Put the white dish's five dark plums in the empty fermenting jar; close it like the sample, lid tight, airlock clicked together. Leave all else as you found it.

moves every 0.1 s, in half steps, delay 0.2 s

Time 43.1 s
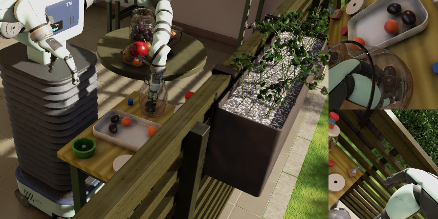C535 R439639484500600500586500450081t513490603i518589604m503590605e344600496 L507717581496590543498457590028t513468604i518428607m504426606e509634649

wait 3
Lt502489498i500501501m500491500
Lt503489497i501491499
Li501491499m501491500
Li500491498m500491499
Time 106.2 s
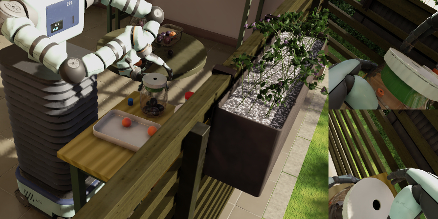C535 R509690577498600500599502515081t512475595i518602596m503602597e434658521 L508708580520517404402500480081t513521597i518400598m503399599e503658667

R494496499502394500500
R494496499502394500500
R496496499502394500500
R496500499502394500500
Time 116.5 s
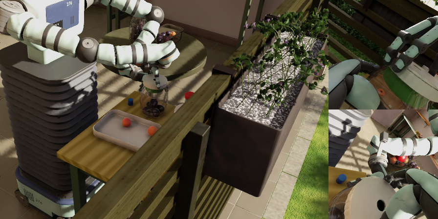C535 R508694576500600500472500596081t511478598i522587604m502588608e446647542 L507708580520517404402500480081t513515601i519402600m503400603e503658667

Lt491462505
Li500510504m500518504
Lm500519504
hold
hold
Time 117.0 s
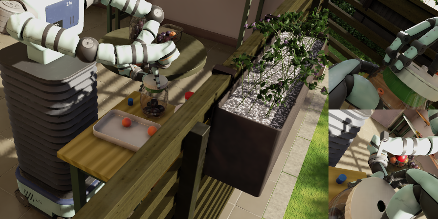C535 R508694576500600500472500596081t510477598i522586605m502587608e446647543 L507708580519517403402499480081t511513602i518402600m503399603e503658667

R498502500500520500500
R500502502500546500500
R500504500498572500500
R502504500498592500500
R504506501500600500500
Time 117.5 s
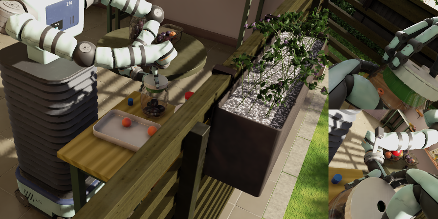C535 R508694576500600500495500600081t509477598i522586605m502587608e441653532 L507708580519517403402499480081t511513602i518401600m503399603e504658667

R504506499500602500500e462522447
R503506496500604500500
R503506496500604500500
R503506495500602500500
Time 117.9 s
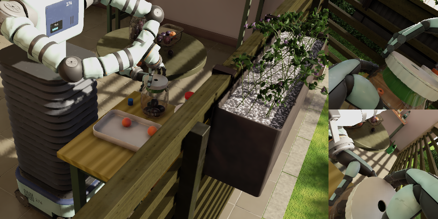C535 R509694576500600500565500576081t508478598i523587604m502588608e434657519 L507708580519517403402499481081t510512602i518401600m503398602e504658667

R501508494500602500500e508508520
R501508494500604502500e517512538
R499508494500600502500
R497508493498586502500
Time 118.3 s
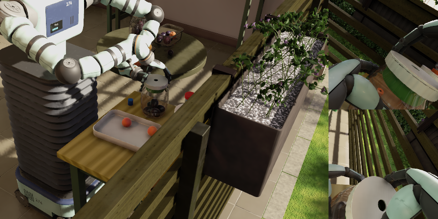C535 R511694576500600501600500509081t509478598i523588604m502589608e435657522 L507707580519517403402499481081t510512602i518401600m503398602e503658667

R497508493498570502500
R497508495500558500500
R495508495500550500500
R495508495500546502500
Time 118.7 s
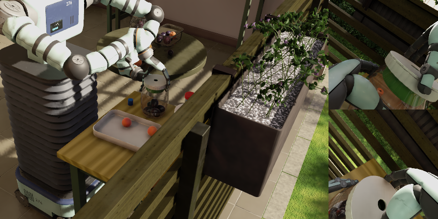C535 R511694575501600500587500451081t510478598i523588604m502589608e439659532 L507707580519517403402499481081t510512602i518401600m503398602e503658667

R495508495500546502500
R495508495500548502500
R495508495500544502500e510500539
R495508497500528500500
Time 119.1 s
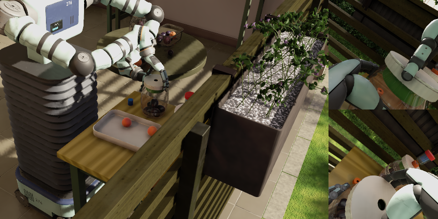C535 R511694574501600500565499424081t509478598i525588604m503589608e441660541 L507707580519517403402499481081t510512602i518401600m503398602e504658667

hold
hold
R495506497502500502500t505507504i497493502m498494501 Lt500474505i500507503m500515503
R495502497502496502500t501502502i499498501m499498501 Lt500492503i500502501m500505502
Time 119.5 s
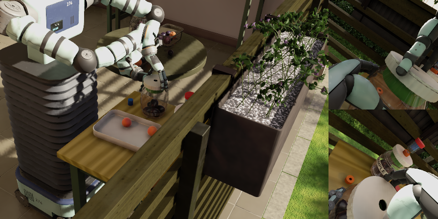C535 R511694574501600499553499415081t504479598i526587604m505589608e442659544 L507707580517517403402499482081t510512602i519401600m503398603e504658667

R496500497502496500500t500499500i500501500m500501500 Lt500501500i500499500m500499500
R496498497502498500500t499498499i500501500m500501499 Lt499500500i500498499m500498499
R496494497500498500500t499496498m500501499 Lt498500499i500498498m500498498
R496488497500496500500t499494496i500500501m500502499 L498498500t498501499i500497498m500497498
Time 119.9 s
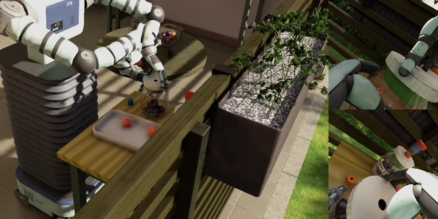C535 R511694574500600500557500418081t505480598i526590603m505592607e442659542 L508708580518517403402499481081t512515601i519401599m503398603e504658667

R496474497500496500500t500492494i499503498m499505496 Lt498505496i500496496m500496496
R496464499500496500500t505490493i496513492m499511492 Lt499509493i499494494m500496494
R498474502t507496497i494513492m499510492 Lt498513490i499491492m500493491
Rt504501501i494510493m499506494 Lt501512490m500494492
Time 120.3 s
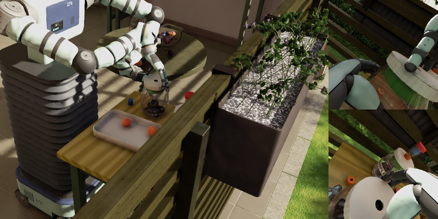C535 R511691573500600500559500419081t506474595i526592603m505595604e442658541 L508708580520517404402500480081t511518599i519397597m503394599e503658666

Rt502503502i496504496 Lt502507494i500496496m500497495
R496498499t499504502i498502497 Li500499499
R496494497t502502501i499496502m500496503 L497496504t501498502i500504503m500505503
R495472485500498500500t502506503i499481506m500490506e505472477 L492492527t500491507i500510508m500510508
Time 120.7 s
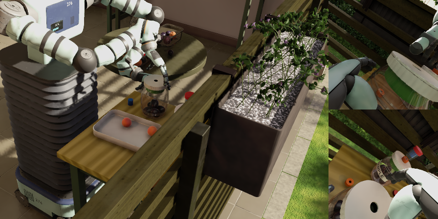C535 R511689574500600500560500420081t511474595i519601599m504603597e443657542 L508708580520517404402500480081t512531589i518390589m503389591e503659666

R496454469500496500500t502511506i499480505m500487507e506446454 L487488552t500488509i500512509m500512509
R497466436500494500500t500512507i500485503m500487505e493456435 L484486564i500512508m500512508
R495488409500494500500t500509505m500488503e475486425 L486484565500502500500t500494504i500512508m500512508
R495502397502494500500t500506503m500490501 L503484554508512500500t500496502i500512506m500512505
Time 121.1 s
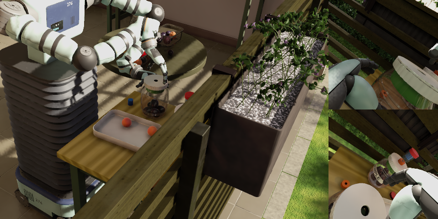C535 R511683569500600500562500421081t513482599i517581605m504592604e443650532 L506706588520517404402500480081t512522596i518400598m503399599e503656675

R498510393502494500500t500508502m500494500e460520438 L524486540514524501500t500496502i500512504m500512503
R498512393500494500500t500512502m500495500e459522444 L535488530518530502500t500495503i500512502m500512501
R496512395498494500500t500510502i500493500 L536488524520532500500t500493504i500508501m500512501
R495512397498494500500t500502500i499500500 L533490517523530499500t500493503i500507500m500511500
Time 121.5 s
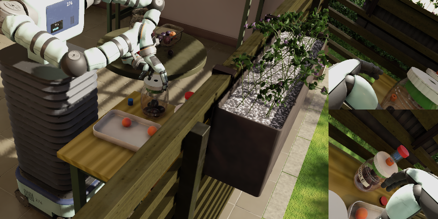C535 R511684546500600501565501424075t513492604i518579605m504581605e434653518 L509704599508525403400500492081t513516600i518415605m503414605e504642685

R497512397500494500500t500504500i500498500m500498500 L530490510523530499500t500490503i500506500m500505500
R495512397500492498500t501520500i500490500m500493499 L530492504521532498500t500489502i500506500m500504500
R496512395500494498500t500501500i500502500m499500500 L529494500521532496500t500489501
R497512397500494500500m500502500 L525496497522532494500t500494501m500501500e497478504
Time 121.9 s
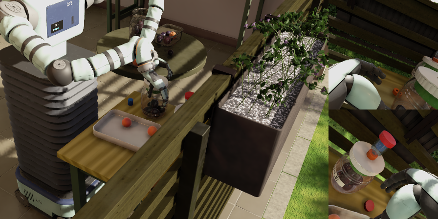C535 R511688523499600500569501428064t513500605i518575606m504578605e425653507 L516703602486540409401500516069t513507604i518424605m503425605e503629690

R497512397498494500500 L522496494520532492500t500490501i500509500m500505499
R495512397498494500500t500496499 L520498492520532492500t500500499i500501500m500501500
R495512397500494498500 L519498490519532490500t500500499m500499500
R497512397500494498500 L519498486519530490500t500501499
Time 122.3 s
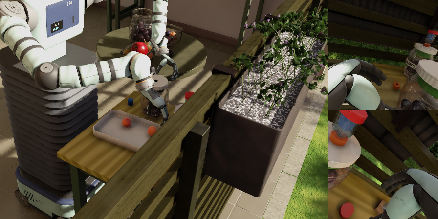C535 R511691500499600500573500431064t513501605i517578606m504578605e419652501 L521703602467554423408500539053t513496606i518431605m504429605e503624689

R497514397498494500500 L516500483519530490500t500497500i500502500m500501500
R497526405498492500500 L514502481517530487500t501480499i499512499m500507499
R496540420500492498500 L513502478517532485500t500498500i500499500m500499500e515482440
R496548452 L511500476515532485500m500497500e512488441
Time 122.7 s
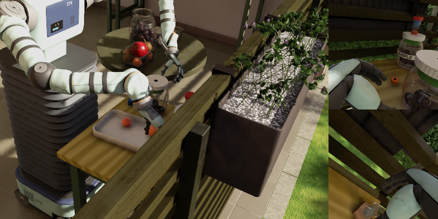C535 R511695477499600500576501435065t513500604i517578606m504578605e419651501 L525704599455567440420500560053t513495605i518430605m504428605e506620680

R495546483498498500500 L511502476515530485500e510492443
R496526499 L507502475513532484500m500499500e508496442
L508504473512532482500e506500444
R497498504 L506506471512530482500e505508446
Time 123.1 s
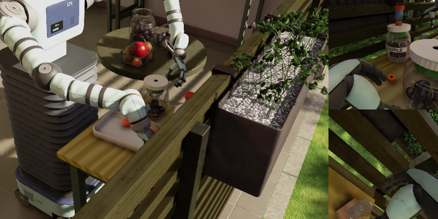C535 R511705467500600500578500438065t513500604i517578606m504578605e421653503 L528706594452578460437500577053t513493605i518428605m503427605e508618668

R497498504 L505506468512530482500e504514450
L505504468510532482500e502514449
L505506468508532479500e502518451
L503506466506530479500e500518451
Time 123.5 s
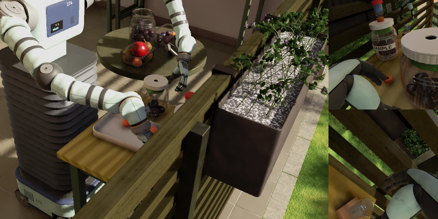C535 R511706468500600500578500438065t513500604i517578606m504578605e421653503 L530708588455587479457500590053t513494605i518428605m503428605e509619658

L503506466505530478500e497514446
L501506465505532478500e495516446
L501508465503532478500e495524458
L503508466500530480500e494530462
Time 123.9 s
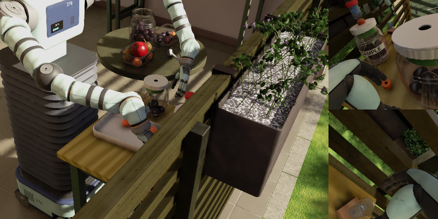C535 R511706468500600500578500438065t513500604i517578606m504578605e421653503 L532710581466594493480500598053t513494605i518428605m503428605e508622647

L503508466500530480500e492528460
L501508467500530480500
L501508467498530479500
L503508468496530479500
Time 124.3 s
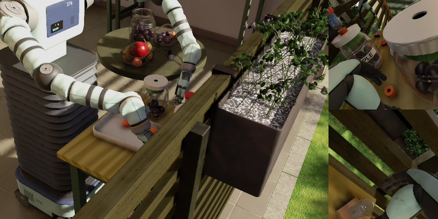C535 R511706468500600500578500438065t513500604i517578606m504578605e421654503 L534713573481598501504500600053t513494605i518428605m503428605e507627639

L502512470496528479500
L501516478495524483500
L499516485496516489500
L499510494497508495500
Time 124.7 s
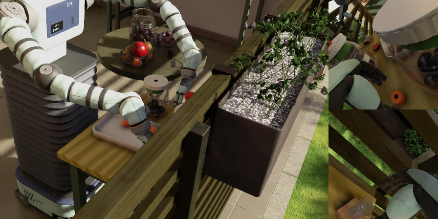C535 R511706468500600500578500438065t513500604i517578606m504578605e421654503 L535716566496600501526500596053t513494605i518428605m503428605e505633632

L498502500
hold
hold
hold
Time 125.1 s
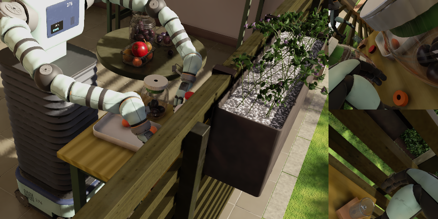C535 R511706468500600500578500438065t513500604i517578606m504578605e421654503 L535719564499600500532500595053t513494605i518428605m503428605e504636631

hold
R497496504 L497496504
R499496506
L497496504
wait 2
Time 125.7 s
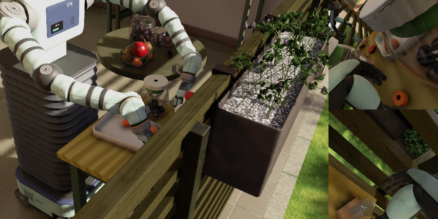C535 R511706468500600500578500438065t513500604i517578606m504578605e421654503 L535719565499600500532500595053t513494605i518428605m503428605e504635631

L496510499t500497500i500503500m500503500
L496526497t500495500i500506500m500505500
L498534500m500505500
L498534500t500495500i500505500m500505500
L498526502t500496500i500505500m500505500
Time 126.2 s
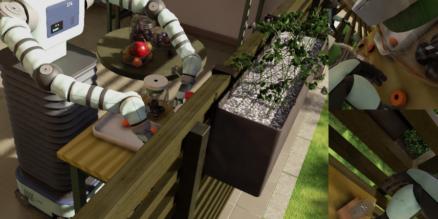C535 R511706468500600500578500438065t513500604i517578606m504578605e421654503 L535723564499600500532500595047t513491605i518432605m504431605e502641629

L495518503t500496500i500505500m500505500
Lt500496500i500505500m500505500
Lt500496500i500505500m500505500
Lt500496500i500505500m500505500
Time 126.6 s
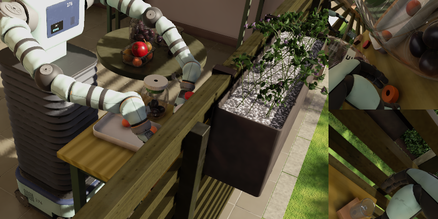C535 R511706468500600500578500438065t513500604i517578606m504578605e421654503 L535729564499600500532500595036t513486605i518438605m504437605e501647628

L497496504t500495500i500505500m500505500
Lt500495500i500505500m500505500
Lt500495500i500505500m500505500
Lt500499500i500503500m500502500
